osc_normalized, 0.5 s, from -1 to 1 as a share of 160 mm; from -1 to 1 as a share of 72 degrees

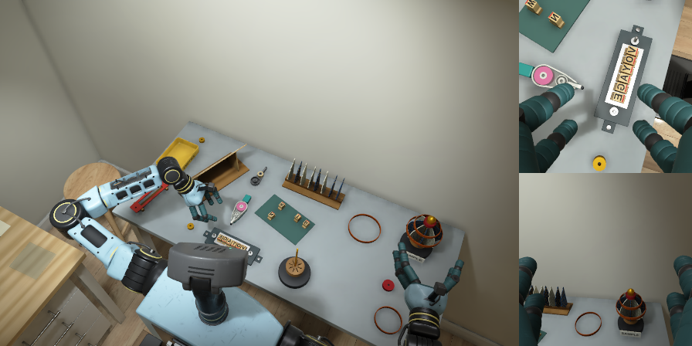R 369 -389 458, 98 19 -9, 18 -98 -7, 112, tips 19 -66 131, 19 66 131, -19 66 131, -19 -66 131. L 393 245 167, 15 -48 -86, -96 -29 0, 52, tips 19 34 131, 19 -34 131, -19 -34 131, -19 34 131. Base. Camera -180 -255 1366, 52 29 -80, 47 -88 -1

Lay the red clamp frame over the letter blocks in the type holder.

[0.000, 0.000, 0.000, 0.000, 0.000, 0.000, -1.00, 0.000, 0.000, 0.000, 0.000, 0.000, 0.000, 0.000, 0.000, 0.000, 0.000, 0.000, 0.000, 0.127, 0.755, 0.293, -0.021, -0.016, 0.442, 0.07, 0.000, 0.000, 0.000, 0.000, 0.000, 0.000, 0.000, 0.000, 0.000, 0.000, 0.000, 0.000, 0.000, 0.000, 0.000]
